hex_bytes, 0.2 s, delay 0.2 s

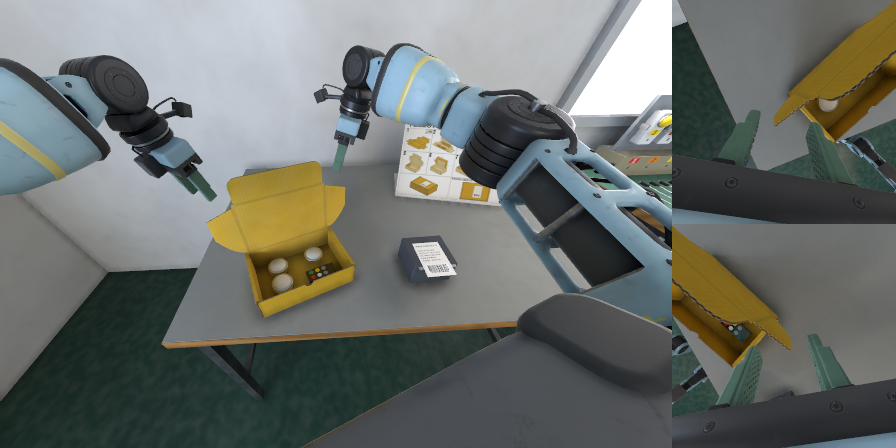R 8 273 547, -25 97 0, 17 4 99, 49. L -291 270 405, 16 97 19, 86 -4 -50, 50. Base. Head -22 42. Camera 553, 0 67 74, 100 0 0

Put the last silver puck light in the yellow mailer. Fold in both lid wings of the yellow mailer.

7C67E188E8008008008D47B48218868008008008BE800800800800800
